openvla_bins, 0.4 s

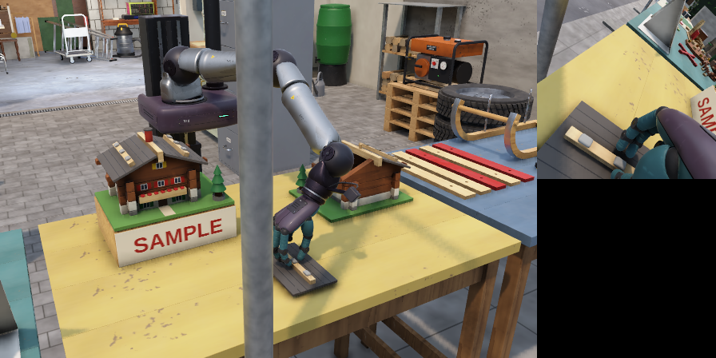R 56 174 1090, 1 92 38, -89 18 -43, 21, tips 15 29 125, 24 65 125, 7 65 125, -10 41 66, -21 39 60. Base. Camera 616, 0 -92 -38

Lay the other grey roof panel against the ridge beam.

128 131 129 128 128 128 24 128 128 127 128 123 128 128 123 128 128 128 128 128 128 128 128 128 128
